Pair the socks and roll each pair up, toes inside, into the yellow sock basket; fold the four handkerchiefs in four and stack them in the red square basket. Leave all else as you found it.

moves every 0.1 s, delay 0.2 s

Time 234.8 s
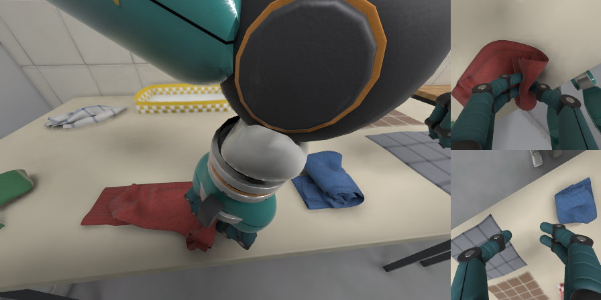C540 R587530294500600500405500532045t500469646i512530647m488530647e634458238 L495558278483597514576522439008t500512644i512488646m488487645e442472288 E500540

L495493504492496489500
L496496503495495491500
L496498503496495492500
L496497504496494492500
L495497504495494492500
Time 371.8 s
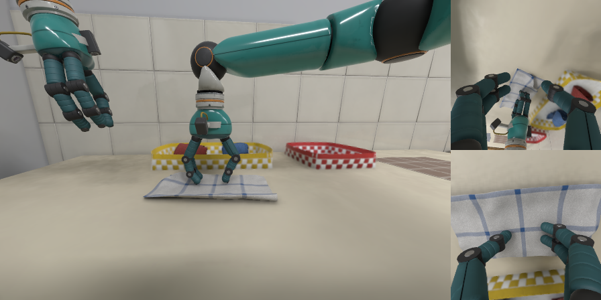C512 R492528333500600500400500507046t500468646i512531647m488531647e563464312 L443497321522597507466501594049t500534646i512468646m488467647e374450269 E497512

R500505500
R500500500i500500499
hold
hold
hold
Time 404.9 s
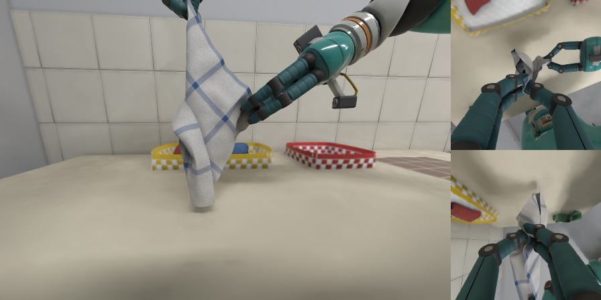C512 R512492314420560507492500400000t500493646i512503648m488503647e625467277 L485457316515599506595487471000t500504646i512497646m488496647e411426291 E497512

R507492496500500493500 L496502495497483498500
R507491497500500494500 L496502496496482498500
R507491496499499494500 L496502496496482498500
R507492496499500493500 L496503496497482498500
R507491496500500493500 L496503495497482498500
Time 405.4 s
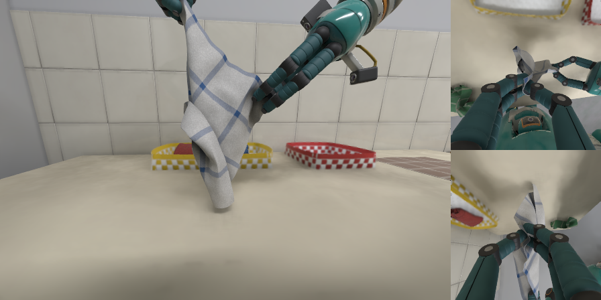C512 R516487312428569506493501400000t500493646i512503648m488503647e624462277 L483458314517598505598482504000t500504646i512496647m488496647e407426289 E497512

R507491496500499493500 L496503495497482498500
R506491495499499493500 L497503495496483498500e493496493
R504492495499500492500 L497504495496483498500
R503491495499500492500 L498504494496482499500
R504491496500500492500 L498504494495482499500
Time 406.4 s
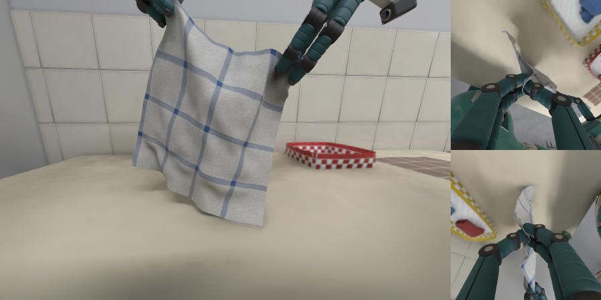C512 R522478307449586503494500400000t500493646i512503648m488502647e619453283 L480462308520598503573483566000t500504646i512496647m488497647e400424284 E497512

R504490495500500492500 L497504495495483499500
R504491495500500492500 L497505494495483499500
R504491495499499492500e491488506 L498505494496483499500e496496494
R504491495499499492500 L498504494496482499500
R503491495500500492500 L498504494495482499500
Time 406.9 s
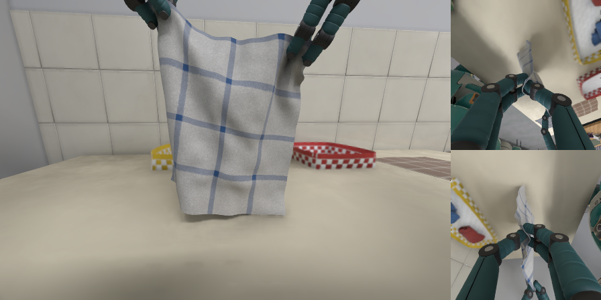C512 R525474304462593503494501400000t500493646i512503648m488502647e614449287 L479465305521598501547489587000t500504646i512496647m488497647e398424282 E497512

R503492495500500492500 L498505495495483499500
R504491495499500492500 L498505495495483499500
R504491495499500492500 L498504494495482499500
R503492495500500493500 L498504495495483499500
R502495497500499496500 L498503497497490500500
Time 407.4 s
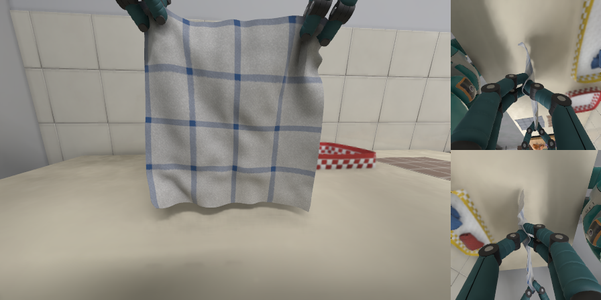C512 R527469301476597502495500400000t500493646i512503648m488502647e608443290 L478467302523597500517496599000t500504646i512496647m488497647e395423279 E497512

R501498499 L499501499
hold
hold
hold
B500498500
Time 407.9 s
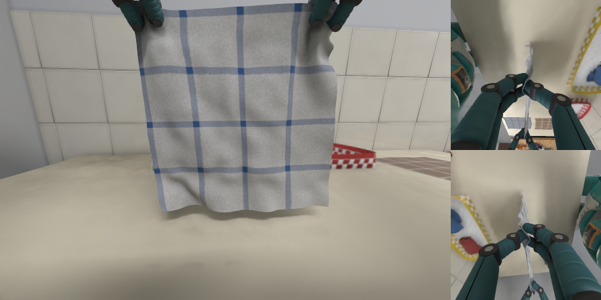C512 R528467300482598501496500400000t500493646i512503647m488502647e606441292 L477468301523597499501501600000t500504645i512496647m488497647e394423278 E497512

B500495500
B500491500
B501487501
B501484501
B501481501
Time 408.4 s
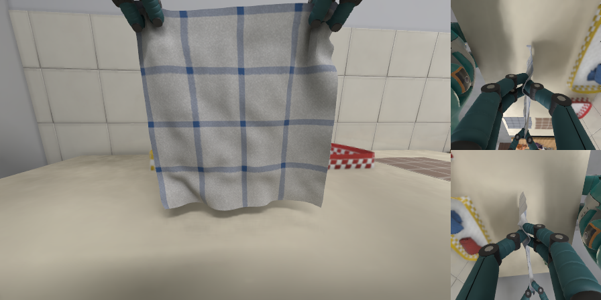C512 R529467300483598501496500400000t500493646i512503647m488502647e607441292 L478468301523597499501501600000t500504645i512496647m488497647e395423278 E497512

B500478501
B501474501
B501472501
B501469501
B501467501
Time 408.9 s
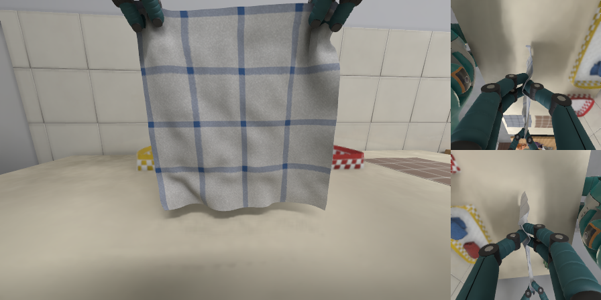C512 R528470300483598501496500400000t500493646i512503647m488502647e606444293 L477472301523597499500501600000t500504645i512496647m488497647e395426277 E497512

B501465502
B501464502
B501463502
B502462501
B502461501
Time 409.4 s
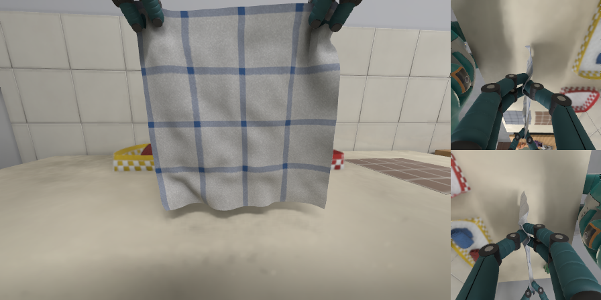C512 R530470296482598501496500400000t500493646i512503647m488502647e608444289 L479472297523597499501501600000t500504645i512496647m488497647e396426274 E497512

B501461501
B501461502
B501461502
B502462502
B502463501
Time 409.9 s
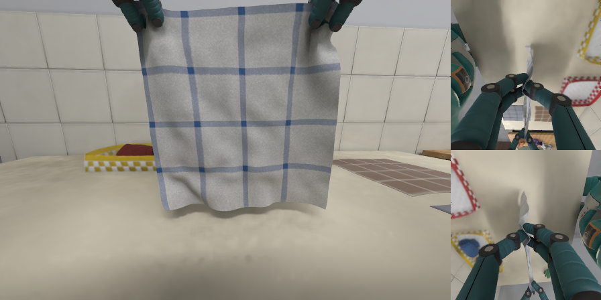C513 R530471298482598501497500400000t500493646i512503647m488502647e608445291 L479473298523597499499501600000t500504645i512496647m488497647e396427274 E497512

B501465501
B501467502
B501469502
B501471501
B501473501
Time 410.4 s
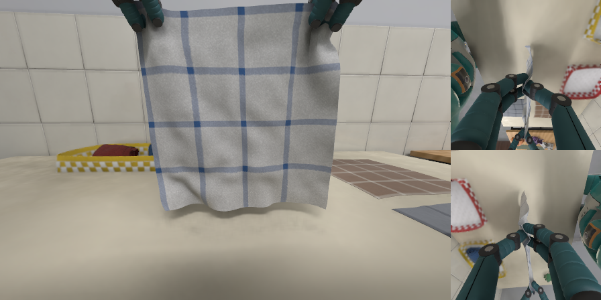C512 R530470298482598501496500400000t500493646i512503647m488502647e607444290 L479471299523597499501501600000t500504645i512496647m488497647e395425276 E497512

B501476501
B501480501
B500483500
B500487500
B500490501
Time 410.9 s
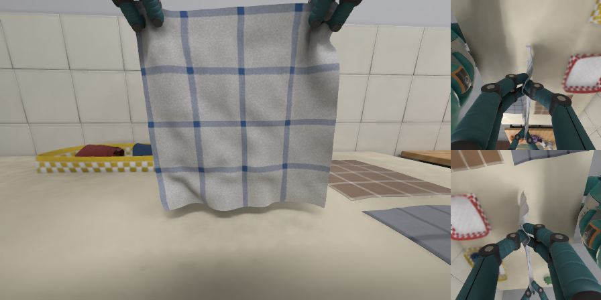C512 R530473299482598501497500400000t500493646i512503647m488502647e608447292 L479474300523597499500501600000t500504645i512496647m488497647e396428276 E497512

B501494501
hold
hold
hold
hold
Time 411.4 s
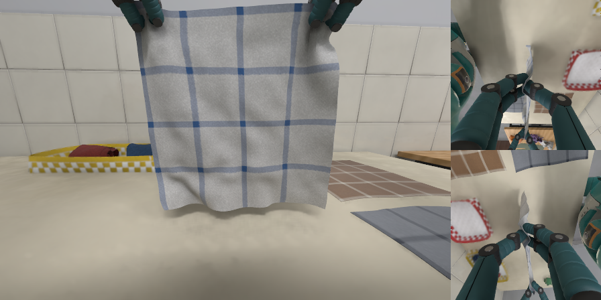C512 R527470298482598501496500400000t500493646i512503647m488502647e605444290 L476471298523597499501501600000t500504645i512496647m488497647e393426275 E497512

hold
hold
hold
hold
hold
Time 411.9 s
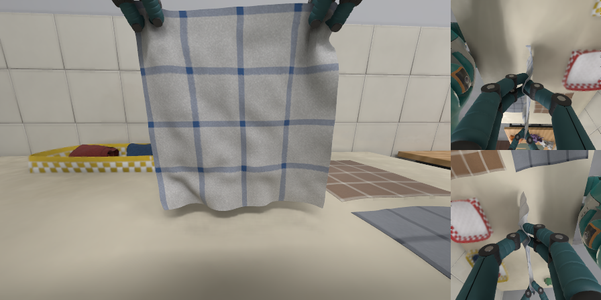C512 R527470297482598501496500400000t500493646i512503647m488502647e605444290 L476471298523597499501501600000t500504645i512496647m488497647e393426275 E497512

hold
R500506505 L500506505
R501512510499500500500 L500511510
R501515512 L500514513499501500500
R501514512 L501514513
R501514511 L501514512499501501500
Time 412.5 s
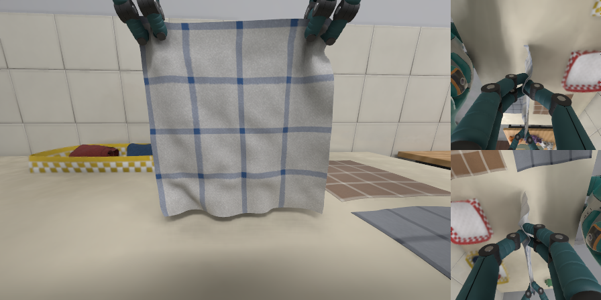C512 R527473300482598500496499400000t500493646i512503647m488502647e605445290 L476474301523597499501501600000t500504645i512496647m488497647e393427276 E497512

R501514511499500500500 L500514512
R501514512499500499500 L500514513
R501514513 L500514513
R501514513 L500515513500500501500
R501515513 L501515513
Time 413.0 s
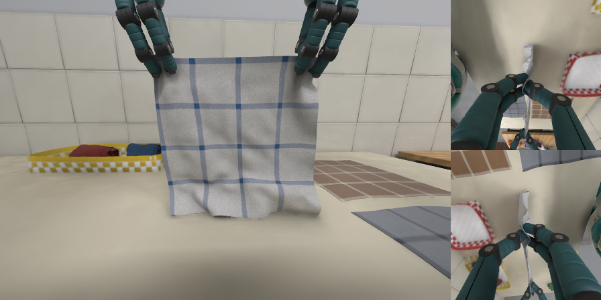C512 R528481306483599499496498400000t500493646i512503647m488502647e605450291 L476482308522597497502503600000t500504645i512496647m488497647e395430280 E497512

R501515513500500499500 L501515513501500501500
R501515513 L500514513501500501500
R500515513 L500514513
R500515513 L500515513500500501500
R501515513501500499500e500504501 L501515514
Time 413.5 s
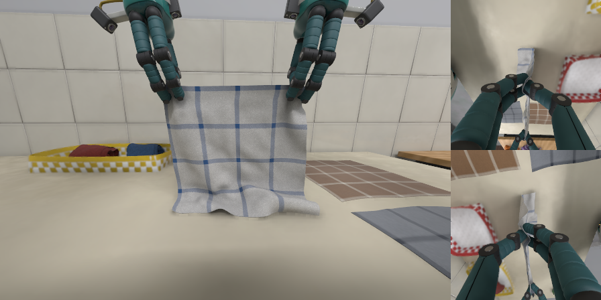C512 R528489314484599499496498400000t500493646i512503647m488502647e605455293 L476490315521598498502502600000t500504645i512496647m488497647e397434284 E497512

R501514513 L501515514e506504506
R501514513 L500514513501499501500
R501514513 L500514513
R501515513500500499500 L501515513500500501500
R500515513 L501515513
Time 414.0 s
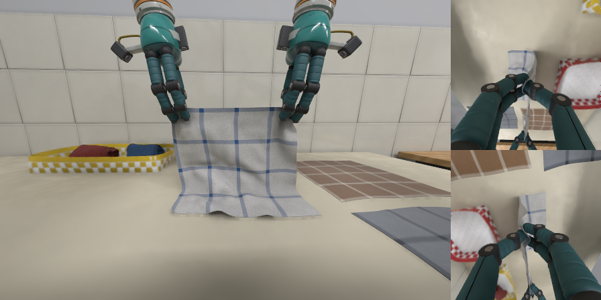C512 R531501325485599499496499400000t500493646i512503647m488502647e607463298 L479503326519598498502502600000t500504645i512496647m488497647e403442292 E497512

R500515513 L500515513500500501500
R501514512 L500514513
R501508507 L501509507
R500503502
R500500500 L499499500
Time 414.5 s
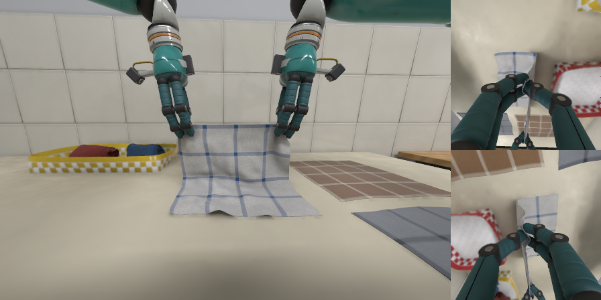C512 R529504327486599499496498400000t500493646i512503647m488502647e602462295 L477506329518598497502502600000t500504645i512496647m488497647e404442291 E497512

R500500500500500499500
hold
L500500500
hold
hold
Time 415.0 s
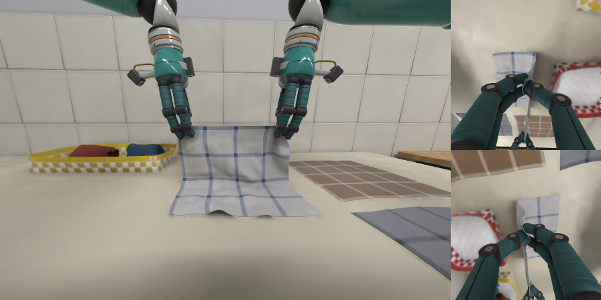C512 R528504328486599499496499400000t500493646i512503647m488502647e602463296 L477506329518598498502502600000t500504645i512496647m488497647e404442291 E497512

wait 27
R501504494502499500500 L501504494503499501500
R501508489504499500500 L501509489505499501500
R501510486505499500500 L501511486506498500500
R502511486505499499500 L501511486506498500500
R502511487505498499500 L501511486506498501500
R502511487504498499500 L501511486506498501500
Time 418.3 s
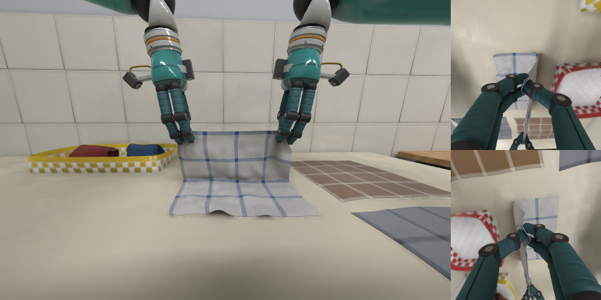C512 R529507324487599504498503400000t500493646i512503647m488502647e605463294 L477509325517598504501496600000t500504645i512497647m488497647e402442290 E497512

R502511487504499499500 L501512487506498501500
R501511488504499499500 L500512488506499501500
R501512489504499499500 L500513489505499501500
R501513491504499499500 L501514490504499501500e503499501
R501514492504500498500 L501514491503499502500
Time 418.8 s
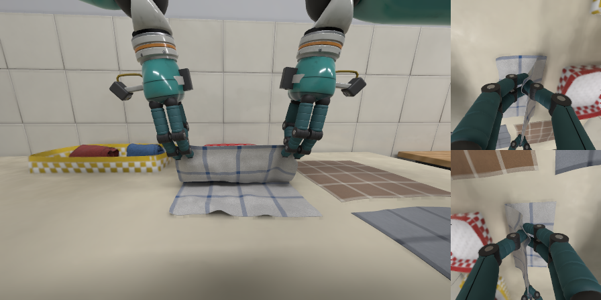C512 R530513317488599512500512401000t500493646i512503647m488502647e608465291 L478515318515598516498484599000t500503645i512497647m488497647e400442289 E497512

R501514492503500498500e500503500 L501514492503499502500
R501514492503500498500e499502500 L500515493504499502500
R501514492503500498500 L500515493504499502500
R500515492503500498500 L500515492503499502500
R500515492504500498500 L501515492503499502500
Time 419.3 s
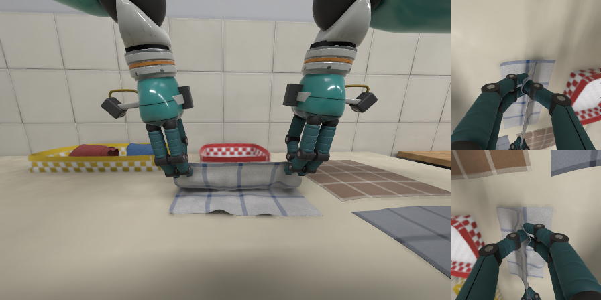C512 R530520313491598519501519402000t500493646i512503647m488502647e609467291 L479522314512597523496477597000t500503645i512497647m488497647e402442290 E497512

R501515492504500498500 L501515492504499502500
R501513493503500498500 L500514493504499502500
R501508496 L500508495
L500502499
hold
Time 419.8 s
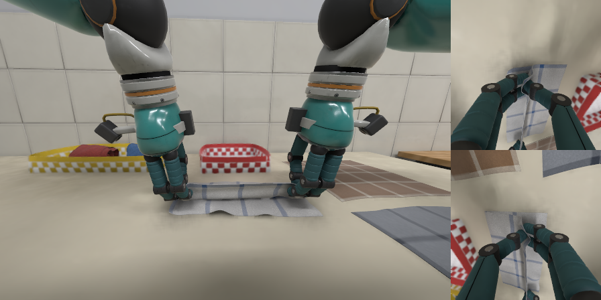C512 R530528309495597525502525403000t500493646i512503647m488502647e608471292 L479530310508595530496471596000t500503645i512497647m488496647e406446294 E497512

R500500500
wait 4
R500500497 L500501498499500500500
R500500495499500499500 L500501495498500501500
R500500495498500499500 L500500494498500501500
R500500496497500500500i500487494 L501500495498500501500
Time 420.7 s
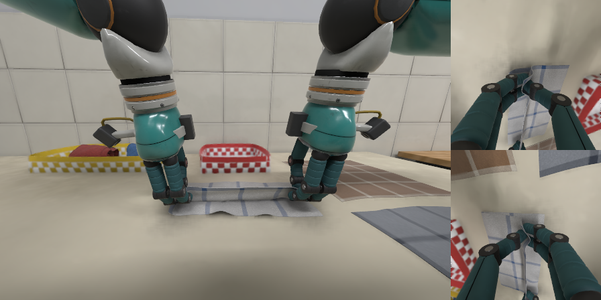C512 R530529308496597525502525403000t500493646i512503647m488502647e608472292 L479531309508595529496471596000t500503645i512497647m488496647e406446294 E497512

R500501496t500511495i500492496m500493496 L501500497498500500500t500492496i500507497m500507497
R500501497498500500500t500504497i500498498m500499498 L500500497497500500500t500499499i500501499m500501499
R500500498t500494499i500509499m500509499 L499500498497500501500t500509500i500492500m500492500
R500499498499500499500t500499499i500503499m500504499 L500500498498500501500t500505500i500496500m500496500
R501500497498500499500t500491500i500511500m500511500 L501500498498500501500t500512500i500489500m500489500
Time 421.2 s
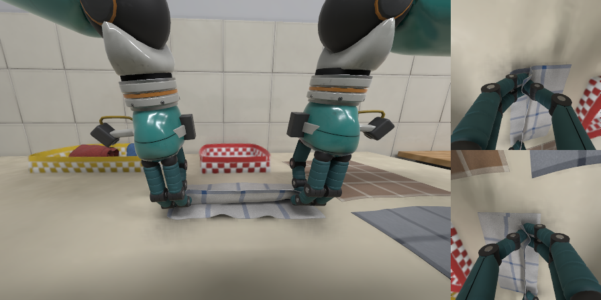C512 R530529306496598521503521402000t500493646i512504647m488504647e607472292 L479531306507597525496475597000t500504645i512496647m488496647e407446294 E497512

R500500496498500500500t500496500i500505500m500505500 L500500497498500500500t500505500i500496500m500496500
R500500496497500500500t500494500i500507500m500506500 L500500496497500500500t500506500i500494500m500494500
R500500494496500500500 L500501494496500501500
R501501493496500499500i500502500 L501501493496500501500
R501501492496500499500t500498500i500501500m500502500 L501500492496500501500
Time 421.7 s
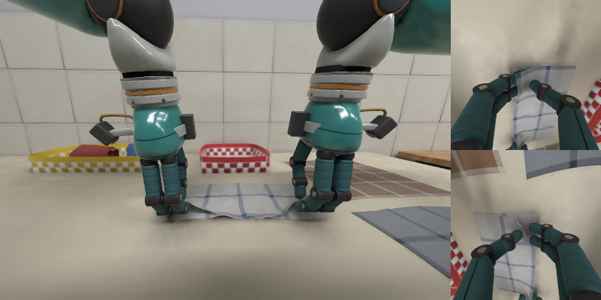C512 R530529304497599517503517401011t500486645i512513646m488513646e607472292 L479531305506598520496480598012t500515645i512487647m488487647e407446294 E497512

R500501491496500499500t500499500 L500500491496500501500
R500500492496500499500t500499500i500501500 L500500492496500501500t500501500i500499500m500499500
R501498493496500499500 L500498492496500501500e503497500
R502495494496501500500t500497500i500503500m500503500 L499495493496501501500t500503500i500497500m500497500e501493498
R504490495497504502500 L496490495498505500500
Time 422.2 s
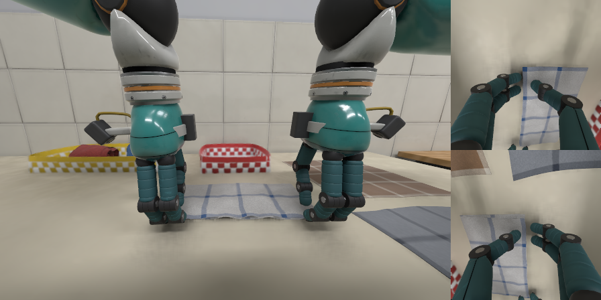C512 R531530299499600510503510401015t500483645i512515646m488516646e606472293 L479531300503599513497487599015t500517645i512485647m488485647e408446295 E497512

R505485497498508504500t500496500i500504500m500504500 L494486496499508498500t500504500i500496500m500496500
R506480499498510504500t500497500i500504500m500503500 L493481498500510497500t500503500
R507479500498511504500t500496500i500504500m500504500e513484488 L492479499500511497500t500504500i500496500m500496500
R507478501498511504500t500496500i500504500m500504500e514481487 L492478499500511497500t500504500i500496500m500496500
R506479500498510504500e512485488 L493479499500510498500
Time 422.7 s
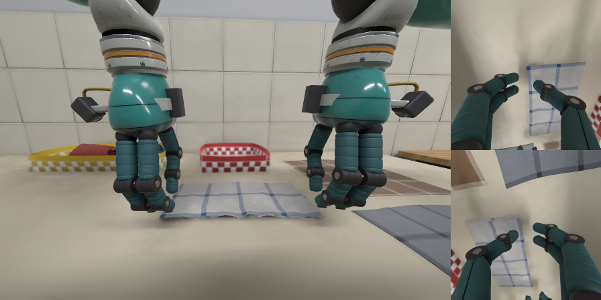C512 R533521297494600505491505401024t500479645i512520646m488520646e610468290 L477524298507599510509490599024t500521645i512480647m488480647e403442291 E497512

R504487500498506503500 L495488499500507499500
R502496500499502501500 L498495500
L500500500
hold
R499500500500501500500i500501500m500501500 L501500501499501500500i500499500m500499500
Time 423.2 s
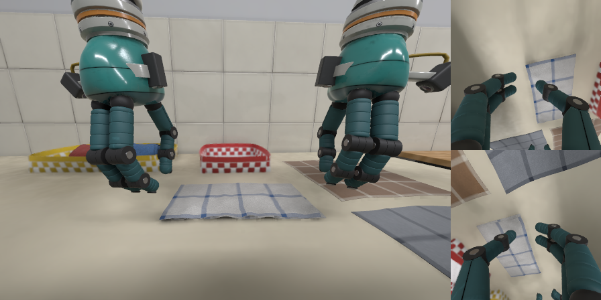C512 R535515297490599504479502402030t500476645i512523647m488523646e615462285 L474517298511599509521489597031t500524645i512477647m488477647e397439286 E497512

R495499501501507500500 L503500508498507500500
R492499503501513500500t500498500i500502500m500502500 L506499515498513500500t500502500i500498500m500498500
R490499503501516501500m500501500 L508499519497516501500
R490499503501517501500t500498500m500502500 L509498519497517501500
R489499502501517501500i500501500m500501500 L509499519497517501500i500499500
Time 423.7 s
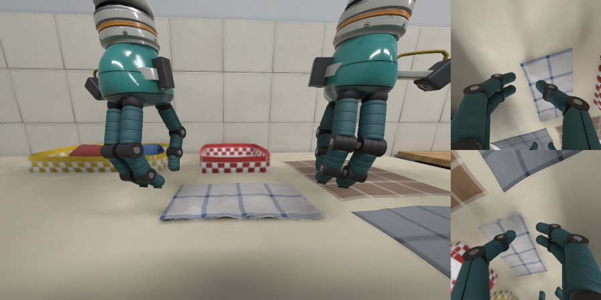C512 R533515298491599506467502406033t500475645i512524647m488524646e613463287 L476517302512599505533492594033t500525645i512476647m488476647e398440287 E497512

R489498503501517501500t500499500i500501500m500502500 L508499519498517500500t500501500i500499500m500499500
R489498503500517501500t500499500i500501500m500501500 L508499519498517500500i500499500
R489499502500516501500t500498500i500502500m500502500 L509498519497517500500t500502500i500498500m500498500e515503509
R490499502501516500500 L509498519497517501500
R490499503501517500500t500498500i500502500m500502500 L508499519498517501500t500502500i500498500m500498500
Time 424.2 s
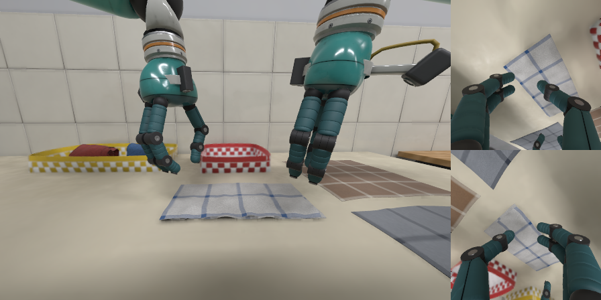C512 R527514299491599510439502421036t500473645i512526647m488526647e607463292 L481516312511599496561497579036t500527645i512474647m488474647e404444292 E497512

R489499503501517501500 L508500518498516500500
R489499503501516501500t500498500i500502500 L509499518497516500500t500502500i500498500m500498500
R488500503501516501500t500499500m500501500 L511500517497517501500
R488502503501516501500 L512501515498517501500
R489503503501514501500 L512503510499514500500
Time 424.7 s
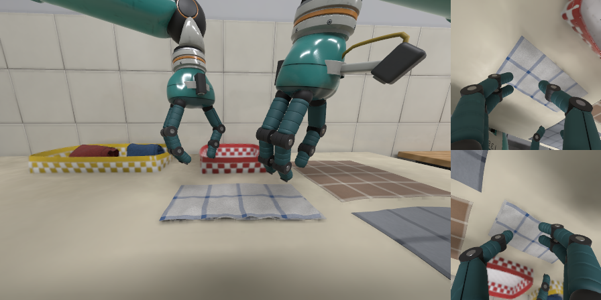C512 R522514301494599514418503443041t500470646i512528647m488528647e600464297 L485516321507599487582502557041t500529645i512472647m488472647e413447297 E497512

R490504503500511501500t500499500i500501500m500501500 L511504506500511499500t500501500i500499500m500499500
R491504503500510501500e489499505 L510505504500510499500
R491505503500510501500 L510505504500509499500
R490506503501509501500 L512506503500509499500
R490506503501509501500t500499500i500501500m500501500 L513506502500509499500
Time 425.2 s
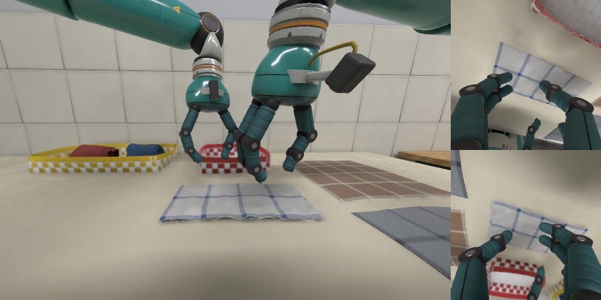C512 R516516303496599516407502464043t500469646i512529647m488529647e593465301 L491518326504599484593502536043t500531646i512471647m488471647e423451301 E497512

R490506503500509500500 L513506501500510500500
R490506504500510501500m500501500 L512506501500510500500t500501500i500499500m500499500
R490507503500510501500m500501500 L511506502500509499500
R491507502500509501500 L510507502500509499500
R492507503501509501500 L510507501500510499500
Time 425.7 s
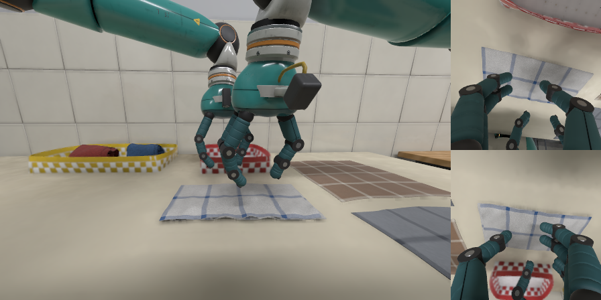C512 R511519305497599517402501481045t500469646i512530647m488530647e587467304 L498521327502598483598501519044t500531646i512470647m488470647e431454303 E497512

R492508503501509501500 L510508501500509499500
R492511503500507501500 L511512500500507500500
R493515502500504501500 L509516501500504501500
R496518501500502502500 L507518500500502502500
R497517500500502502500 L505516500501502502500
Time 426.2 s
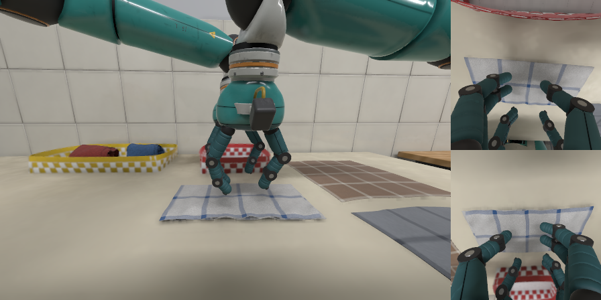C512 R506524306499599517400499496045t500469646i512530647m488531647e581470306 L503526327500598482600501503045t500532645i512470647m488470647e437458304 E497512

R498510500 L503510499
hold
hold
hold
R501501500 L500501500
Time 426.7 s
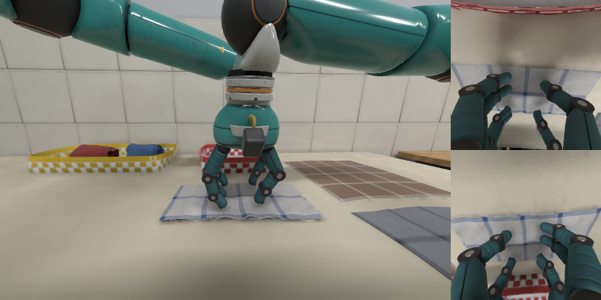C512 R505530306497598517400497499045t500469646i512530647m488531647e581475306 L505532327498598483600503501045t500532645i512470647m488470647e441461304 E497512

R500502500 L500502500
R500504500 L500504500
R500505500 L500505501
R500505500 L500505501
R500504500 L500504500
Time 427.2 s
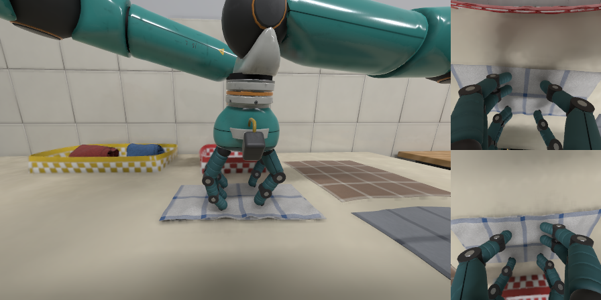C512 R505531307497598517400497499045t500469646i512530647m488531647e581475306 L505533327498598483600503501045t500532645i512470647m488470647e441462304 E497512

R500500500 L500500500
hold
Li500499500
hold
hold
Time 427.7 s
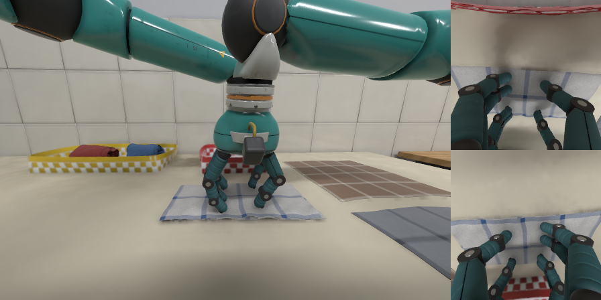C512 R505532306497598517400497498045t500469646i512530647m488531647e581476306 L505534327498598483600503501045t500532645i512469647m488470647e441462304 E497512

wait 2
L500501499
R500502500 L500502499
hold
R500503501t500502500i500498500m500498500 L500503500t500498500i500501500m500503499
Rm500499500 Lt500495500i500505500m500505499
Rt500505499i500496499m500496499
R500501500t500504500i500496500m500496500
